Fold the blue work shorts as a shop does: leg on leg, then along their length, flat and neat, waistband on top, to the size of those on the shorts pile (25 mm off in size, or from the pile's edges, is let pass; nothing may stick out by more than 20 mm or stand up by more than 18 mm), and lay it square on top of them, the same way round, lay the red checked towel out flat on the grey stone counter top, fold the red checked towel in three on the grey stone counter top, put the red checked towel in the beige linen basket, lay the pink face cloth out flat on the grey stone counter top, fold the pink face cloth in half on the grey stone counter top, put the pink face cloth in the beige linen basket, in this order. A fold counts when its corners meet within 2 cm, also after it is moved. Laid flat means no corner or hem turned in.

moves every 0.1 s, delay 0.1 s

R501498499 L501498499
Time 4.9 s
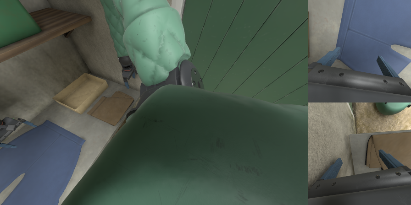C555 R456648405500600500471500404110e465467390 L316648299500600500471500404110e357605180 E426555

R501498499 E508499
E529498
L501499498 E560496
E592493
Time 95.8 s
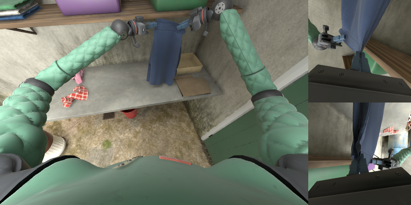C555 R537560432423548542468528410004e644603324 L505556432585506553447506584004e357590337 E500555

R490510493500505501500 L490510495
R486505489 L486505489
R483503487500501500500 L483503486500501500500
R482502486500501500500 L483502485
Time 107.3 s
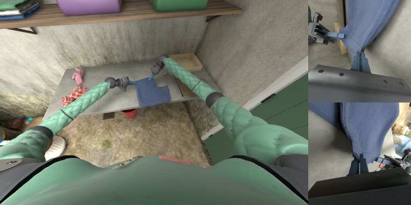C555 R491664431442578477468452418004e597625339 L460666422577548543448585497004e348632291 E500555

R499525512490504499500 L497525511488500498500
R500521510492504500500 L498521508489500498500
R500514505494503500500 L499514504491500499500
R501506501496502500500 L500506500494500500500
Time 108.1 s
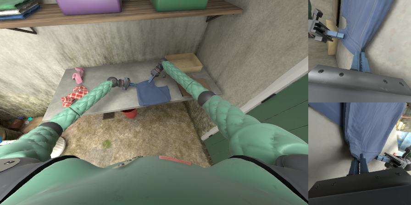C555 R490676435441574468463440429004e585625342 L459677427578553532451585480004e356635298 E500555

R502499499499500500500 L500499498
R502500498497500500500 L500500498
R502500497495501500500 L500500497
R502501496494501500500 L500501496
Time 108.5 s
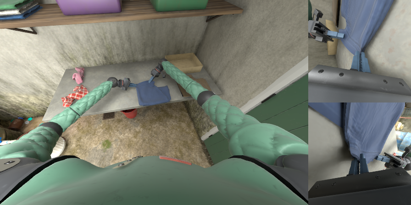C555 R490677435441573465463437431004e584625342 L459678427579553532451585480004e356635298 E500555

R502501495494500500500 L500501495
R502501495493500500500 L501501495
R502501495493500500500 L501501496
R502502496494500500500 L500502496
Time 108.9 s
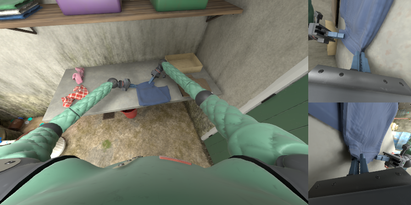C555 R490678434440569459463431437004e581625343 L459679425578553532451585480004e356635297 E500555

R502501496495500500500 L500501496
R502500496496500500500 L500500497
hold
hold
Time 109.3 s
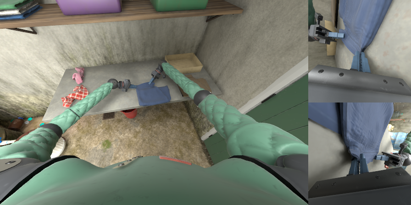C555 R491679432440566454463426443004e578625344 L459680424578553532451585480004e356636296 E500555

hold
R501498499499500500510 L501498498500499500510
R501498498499500500514 L501497499500499500514
R500496497 L502496499
R500496496 L503494500
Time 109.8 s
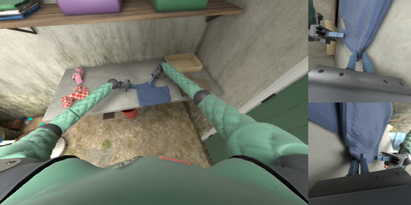C555 R491679432440565453463426444016e578625344 L459680424578553533451585479018e356636295 E500555

R500496497
Le504499507
R502496500 L499497498
R504495502 L496496497
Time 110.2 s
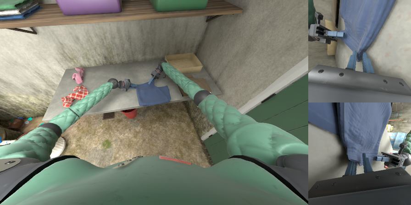C555 R490678432440565453463426444018e578625343 L460679425578553533451585479018e355635296 E500555

R507494504 L494495495
R509494505 L491495494
R511493506 L489494494
R512492507 L487494493
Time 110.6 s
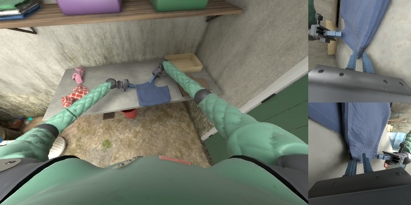C555 R493677434440565453463426444018e579624344 L457678423578553533451585479018e353634295 E500555

R513491508 L486493493
R513492508 L487493493
R508494505 L492495495
R503497501
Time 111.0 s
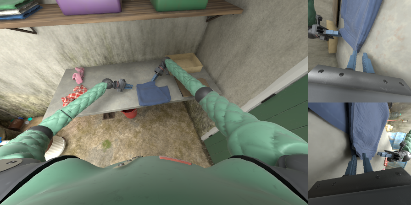C555 R498674438440565453463426444018e580621346 L450676420578553533451585479018e348632291 E500555

hold
hold
L501498499
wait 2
L501497499
hold
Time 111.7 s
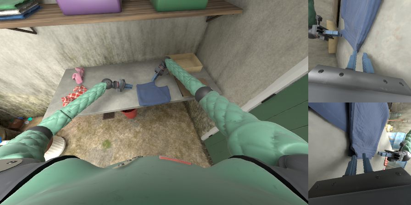C555 R498674438440565453463426444018e580620347 L450676420578553533451585479018e348631291 E500555

hold
hold
R504493499500504499500 L499494498500499501500
R507487499500508498504e509498501 L497488496500497501505
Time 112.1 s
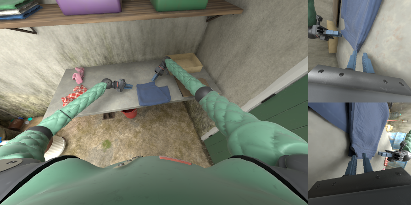C555 R499674438440565453463426444018e580620347 L450675420578553533451585479018e348631291 E500555

R511481497499512497500 L496482493500495501500
R514477496498515496507 L495479490500494501508
R516477494498517496500 L496478488499494502500
R515480492498517497510 L497480487499494502503
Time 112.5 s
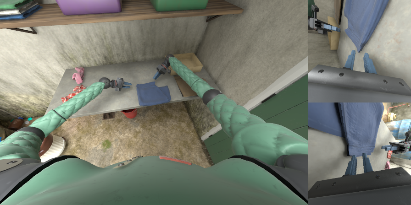C555 R503666437436568464449427454018e591622342 L448668417574554539452584475026e342627288 E500555

R515482490498517497500 L498482486499494501500
R515483488497517496504 L500485483499493501503
R516485486497517496500 L501487482500493502500
R516488485498517496503e527504484 L502489482500494502503
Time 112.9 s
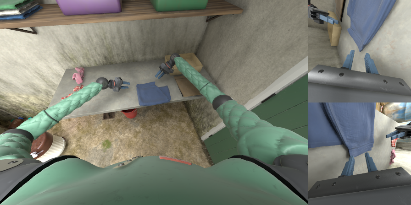C555 R509659433433571479434430472032e606626334 L447661411569557545452582469032e336622284 E500555

R516492485498517496500e526503484 L503492481499494501500e495497494
R516495483498517498500 L505494479499493501503
R515497482499516501500 L506497479501493500500
R515499480501516505505 L506499478503492498503
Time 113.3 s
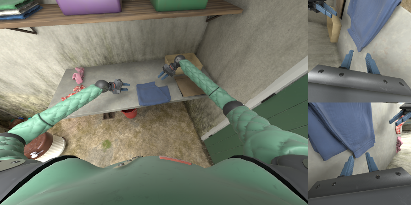C555 R515656427433574493427433490035e620628325 L447658404564559550454581464038e332619279 E500555

R516500475502516507500 L508500475503491497500
R518501470502516507503 L511501470503491498503
R519501467502516507500 L513501467504491498500
R519502464503516507503 L515502465504491498503
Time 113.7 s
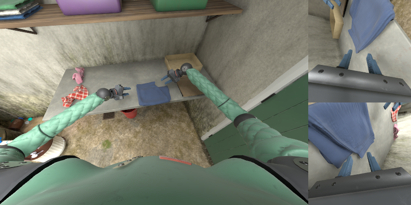C555 R522656415427567514433426508043e633635307 L451659392557554562462584462044e333626267 E500555

R518502462503516507500 L515503465503491498500
R518504461502516507503 L515503464503491497503
R518504462502516507500 L515503465503491497500
R517504463502516507503 L515504467504491498500e536534455
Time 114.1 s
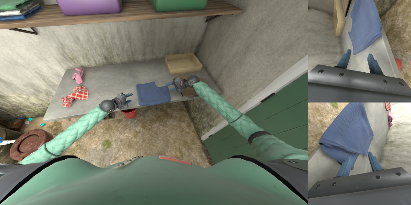C555 R529657401427560532443420519049e645640284 L455660379551549570470587461050e342641248 E500555

R514504465502516507500 L514504471504491498500
R511505469502516507503 L513504475503491498505
R509505473502516506500 L512505479503491497500
R506505477503516506500 L511505483504491497503
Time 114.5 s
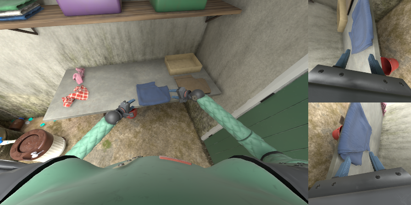C554 R536660385432550554459414530055e650644260 L462663366542543580479590462055e357655228 E500555

R504508477506515507500 L512507485506491498500
R502513474509514507505 L514511486508491498500
R499517474510514507500 L515515486509492497500
R496520476510514507500 L514516488509492497505
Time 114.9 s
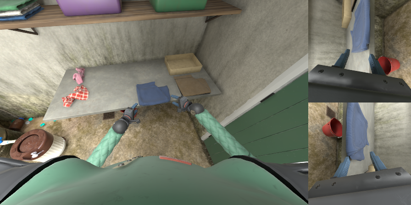C554 R537665375442538572475407528060e639655234 L467667359533534588487594469058e381665207 E500555

R492523480509514507500 L514519492509491497500
R488525483509513506504 L514520495509491497500
R487521489508511505500 L510517497507493498500
R489515494506508504500 L507513499505495499500
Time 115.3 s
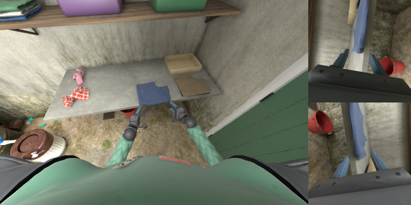C554 R534675368454522586489402519064e613667208 L474675357523520595495598480063e413670189 E500555

R493508498503504502500 L503507500
R497502499
hold
hold
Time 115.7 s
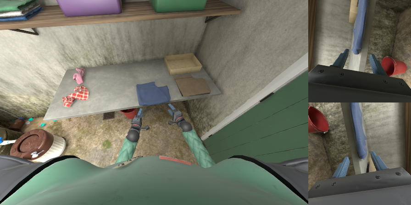C554 R532678367459517589493401515064e600670201 L475678357520517597496599483063e427670184 E500555

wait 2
R498498500 L498499499
L498500500
L498499500
hold
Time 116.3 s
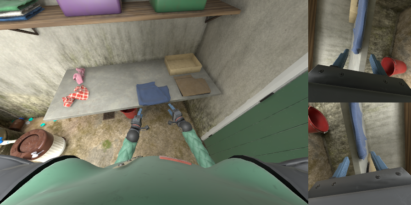C554 R531678367458517589493401515064e600670201 L475678357520517597496598483063e426670184 E500555

hold
hold
R499499501499501500500 L500499501e500501503
R498499503499501500497 L501500503499499500500e502502505
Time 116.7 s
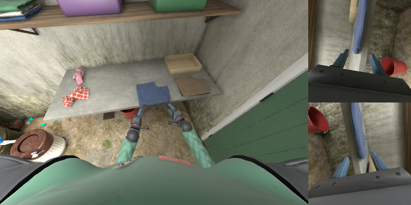C554 R531678367458517589493401515064e600670201 L474678357520517597496598483063e426670184 E500555

R498500505498501499500 L502500506498498500500e506504507
R498500506498502499500 L503499507497498500500
R498500507497502499500 L503499508497497500500
R498500507497502498500 L503499508497497500497
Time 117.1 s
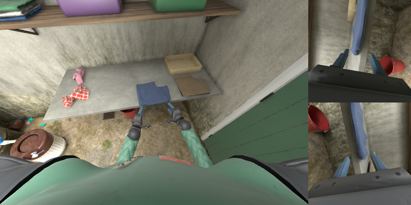C554 R531678370461520590492402519061e595672202 L476678360517521596496598480063e428671187 E500555

R498500507497502498500 L504500507497498500500
R498500506497502499500 L503500507497498500500
R498499507497502499497 L502499508497497500500
R498499507497502499496 L503499508496497500500
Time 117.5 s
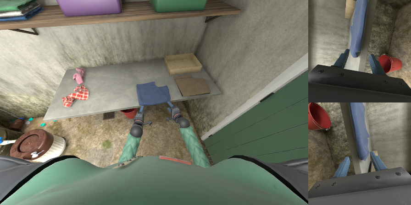C554 R530679373464525590491403524061e588674204 L477679364513525596497597475060e434673190 E500555

R498499507496503498500 L503500508496497500500
R498499507496503498497 L502500508496496500496e514503510
R497499507496503498500 L501499508496496500500e511504512
R498499507496503498500 L501499507496497500500e506504513
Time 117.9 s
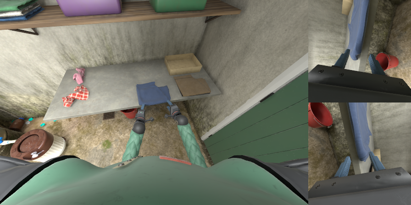C554 R530679377468531589490405529056e579677206 L479679368508531595498595469056e441674194 E500555

R497498508 L500499508e503505513
R497498509 L500498509499499500500e501504513
R496498509 L500497509
R497497508 L500496508
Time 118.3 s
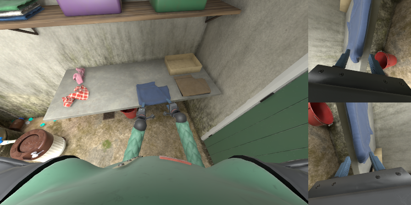C554 R529679380470534589489406532056e573678210 L480679371506534594499594466056e443676199 E500555

R497494506 L499495506
R498491504 L499492504
R498490503 L500490503
R499491503 L500491503
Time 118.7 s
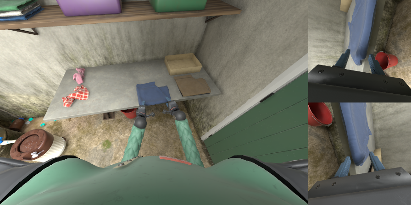C554 R528677383470534589489406532056e571679213 L480677374505534594499594466056e443677203 E500555

R498494505 L500494505
R497496507e502502511 L500496507
R497497508e502502512 L499497508
R497498508e499502511 L499498508
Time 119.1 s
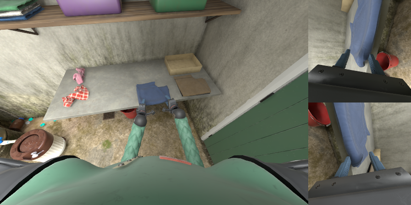C554 R527675386470534589489406532056e571680216 L480675377506534594499594466056e443678206 E500555

R497499506e498501509 L500499507
R498498504e498501507 L500499504
Re499500505 L499498502
hold
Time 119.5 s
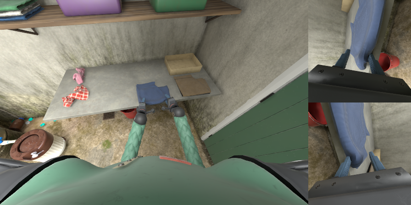C554 R526675389470534589489406533056e571680219 L480675380506534594499594466056e443678209 E500555

hold
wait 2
R499500500500500500493 L500500499500500500493
R499500500500500500486 L500500499500500500486
R500501499 L499501499
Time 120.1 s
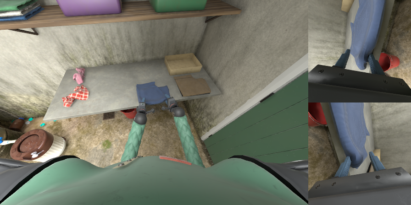C554 R526675389470534589489406533056e570680220 L480675380506534594499594466056e443679209 E500555

R500502498500500500493 L499502499501500500493
R500502498 L499503498
R500502498500500500492 L500502497500500500493
R500503498 L500502497
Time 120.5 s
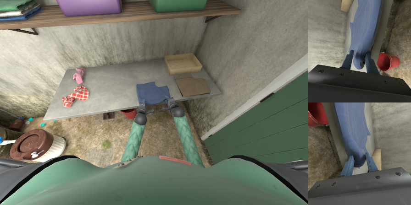C554 R526676389470534589489406533035e571680219 L480676380506534594499594466035e443678209 E500555

R500503498500500500493 L500503498500500500492e497501501
R500502498 L499503498
R500502498501500500492 L499502498500500500492
R500502498 L499502498
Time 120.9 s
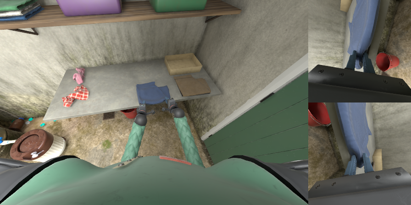C554 R527678388470535589489406533020e571680219 L480678379505534594498594466020e442678208 E500555

R500502498500500500494 L500503498500500500492
R499502498 L500503498
R499503498 L499502498
hold
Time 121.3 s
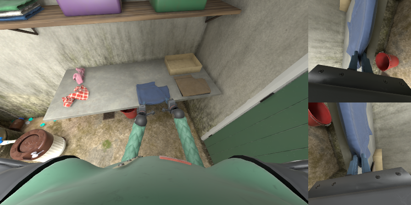C554 R527679388470534589490406532011e571680218 L480680379505534594498594466012e443678207 E500555

hold
R500499499500500500490
hold
hold
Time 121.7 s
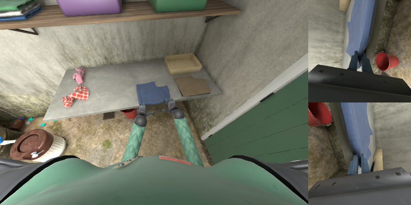C554 R527680387470534589490406532010e571680217 L480680379505534594498594466012e443678207 E500555

hold
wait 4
R499493500498500499500 L499493500498500500500
R500485502496500498500 L498486501496500500500
R500477505494500498500 L497478504494500500500
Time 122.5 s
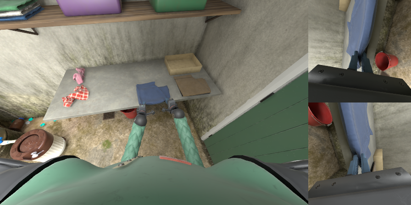C554 R527678388470536588489407534010e571680218 L480678379505536593498593464012e442678208 E500555

R499472508493500498500 L496473507493500500500e490505527
R498469509493500497500 L496469509493500500500e492506532
R498470509494500497500 L496470509493500501500e497505533
R498471510494500498500 L497471509493500501500e502505535
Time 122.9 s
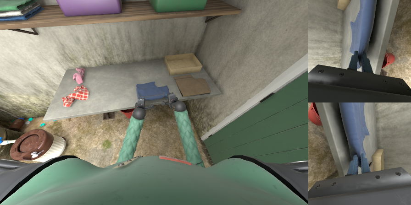C554 R527667391472546584485411544010e568681227 L479667382505545589498589455012e439680217 E500555

R498471512493500498500 L497470511492500500500e504504538
R497471514493500497500 L497471513492500500500e506503541
R497472515494500497500 L496472514493500500500e507501542
R496472515494500498500 L495472515494500500500e508500543
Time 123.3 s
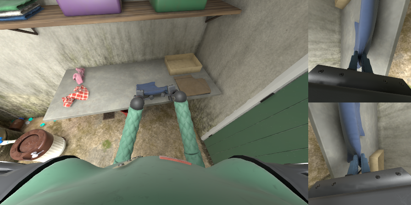C554 R526655397473555579482417552009e565682241 L477655387505555583497583445012e441682232 E500555

R496473514494500498500 L496473515494500501500e508499543
R497473515494500497500 L496473515494499501500e508497544
R497473515494500498500 L496473515494499500500e508496545
R497472516494501498500 L496472515494500500500
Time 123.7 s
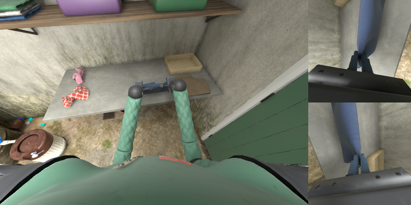C554 R525646402475562574480422559008e562680259 L476646393505562578497579438012e444681249 E500555

R497472516494501498500 L496473515494500500500
R497472516495500498500 L497473515494500500500
R499473515495500497500 L498473516494500501500
R500473515495500497500e498484544 L499472516494500501500e507487547
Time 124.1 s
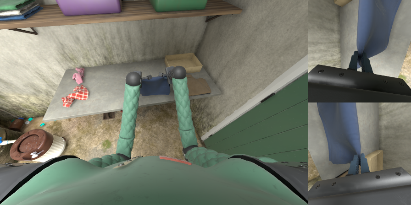C555 R523633410477570568478428566007e559676277 L475633401505570571497572430012e449678267 E500555

R501473516495500498500e498482543 L500473516495500500500e506485545
R502474517494500498500e497481542 L501474516495500500500e508484544
R502475516494500498500e497481540 L501475515494500501500e508483542
R502478513496500498500 L501478513495500501500e507484536
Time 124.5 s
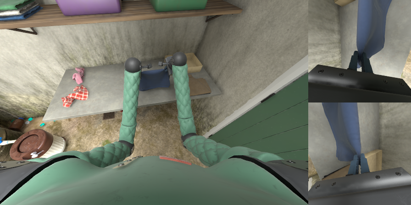C555 R524624417479575562476434571007e558669294 L475624408505575566496566425012e453672286 E500555

R502484509497500499500 L501484509497500500500e505488525
R501491504 L500491503
R500495500
R500497498 L499498498
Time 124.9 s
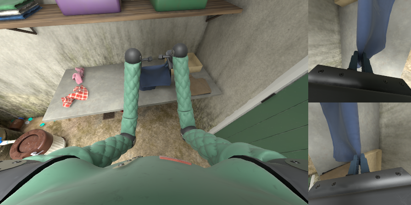C555 R525617421480579558475439575007e557663303 L476617412504579562496562422012e455667296 E500555

hold
hold
R502494504 L502494504499500501500
R505488509499501499500 L505488509499501501500
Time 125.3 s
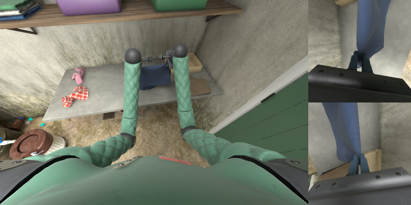C555 R525617421480579558475438575007e557663304 L476617412504579562496562422012e455667296 E500555

R511483513 L510482514498502500500
R516480516498502499500 L515480517498502500500
R521480518 L520481518498502501500
R523483518498501499500 L523483518499502501500
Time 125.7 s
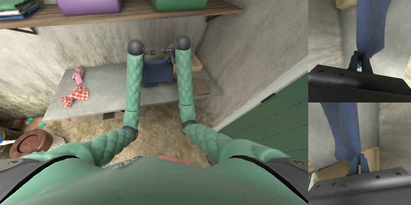C555 R530610428482580557476441577007e558659311 L482610419505581559493559420012e459662305 E500555

R525488516498501499500 L525487517499502500500e510483522
R527491516499502499500 L526491516499502500500
R528493516 L527494516499503500500
R528496516500501500500 L528496515500503500500
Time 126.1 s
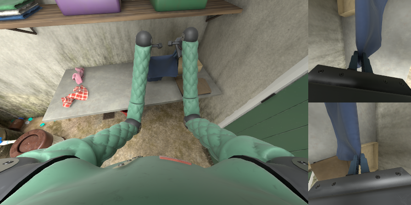C555 R540606435483582555477443578007e562653319 L492606426506582557490557419012e464655314 E500555

R529497515500501500500 L530496515500503500500
R530497513e519491509 L530497514500503500500e509488512
R530497512501501499500 L529497513e494488517
R530497512 L529498512501502500500e492488517
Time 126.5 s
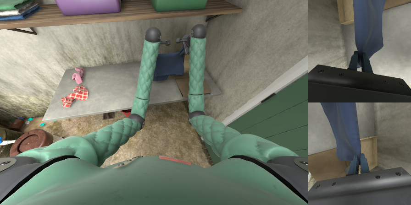C555 R555606442484582555478443579007e569649322 L506605434509582556486557419012e470650318 E500555

R529497512500501500500 L528498512e503488514
R530496512 L530498512500503499500e501486516
R531497512500501499500 L531498512e495484519
R530498512 L529498512501502500500e501484516
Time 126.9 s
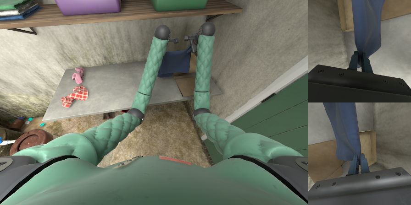C555 R569605448484582555478443579007e576646325 L520605439511582556484557419012e469644325 E500555

R530498512500502500500 L529498512501503500500e505484515
R531496512 L531498512e499481519
R530497512 L529498512500502500500e501480518
R530498513 L529498512e509480515
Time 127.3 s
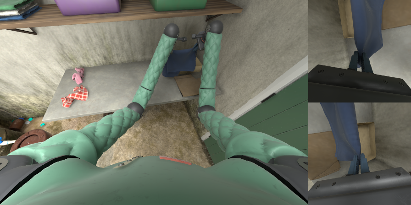C555 R582605453485582555480443580007e582642327 L533606445512582556481557420012e469638331 E500555

R530498512 L529498512500501499500e504479518
R530498512 L529499512e502477519
R530499512 L529499513501501499500e506476517
R530499512 L530499512e504474518
